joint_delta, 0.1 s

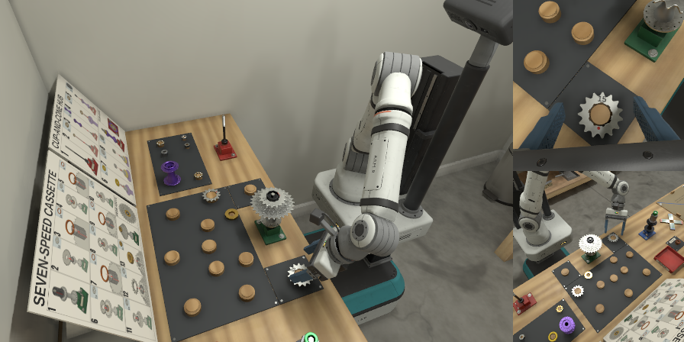R joints -54 20 104 -35 69 -61, 438 313 68, 37 -42 -83, -75 -66 0, 79. Torso joints 320. Camera 721 701 762, -28 -70 -66, -94 35 3

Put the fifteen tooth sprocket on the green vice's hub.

R500502502500495501500
